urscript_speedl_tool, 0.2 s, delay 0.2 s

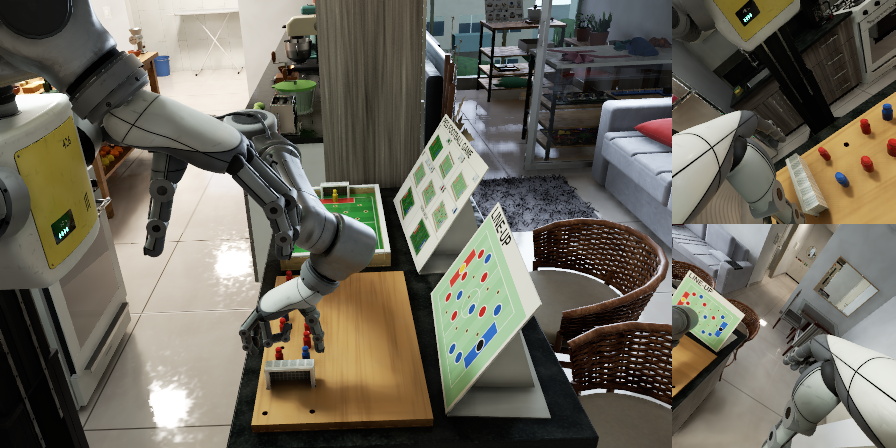R -121 247 470, 0 100 0, 100 0 0, 104, tips 9 -10 133, 25 112 135, 7 113 135, -11 113 131. L -114 624 780, -1 100 0, 100 1 0, 96, tips 10 5 133, 26 -107 135, 7 -107 135, -11 -44 71. Base. Camera 730, -2 45 89, 100 5 0

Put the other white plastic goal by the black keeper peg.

speedl(in_tool([-0.002, -0.001, 0.000, 0.00, 0.00, 0.00]), a=5) # right
rq_move(0) # right
set_thumb([0.000, 0.000, 0.000]) # right
set_index([0.000, 0.000, 0.000]) # right
set_middle([0.000, 0.000, 0.000]) # right
set_ring([0.000, 0.000, 0.000]) # right
speedl(in_tool([0.001, 0.001, 0.096, 0.00, 0.00, 0.00]), a=5) # left
rq_move(17) # left
set_thumb([0.000, 0.000, 0.000]) # left
set_index([0.000, 0.000, 0.000]) # left
set_middle([0.000, 0.000, 0.000]) # left
set_ring([0.000, 0.000, 0.000]) # left
set_base([0.000, 0.000, 0.00])
